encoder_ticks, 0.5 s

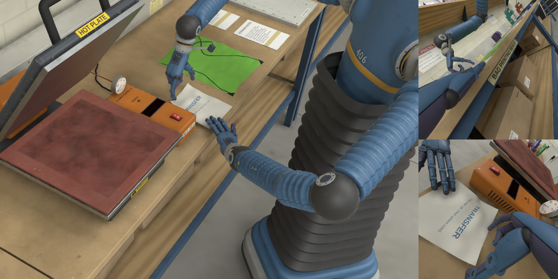R joints 53 65 -66 116 -108 66 -169, 574 -328 890, -27 -12 -96, 75 60 -29, 64, tips 15 -13 141, 14 99 142, 7 34 80, -9 32 70. L joints 81 35 -123 113 49 4 15, 493 -60 793, 1 -43 -90, -3 90 -43, 32, tips 62 -120 84, 27 -161 110, 2 -173 117, -18 -163 111. Torso joints 458. Camera 1073 1242 2157, -27 -68 -68, -95 28 11
2651,2790,1294,3371,816,2804,131,64,15,-13,141,14,99,142,7,34,80,-9,32,70,2967,2448,649,3330,2610,2091,2221,32,62,-120,84,27,-161,110,2,-173,117,-18,-163,111,458

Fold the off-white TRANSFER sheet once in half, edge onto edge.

2640,2799,1288,3407,799,2812,162,64,15,-13,141,15,99,143,7,34,80,-9,32,70,2947,2469,661,3364,2596,2046,2208,17,62,-120,84,28,-160,114,11,-154,134,-19,-161,113,457
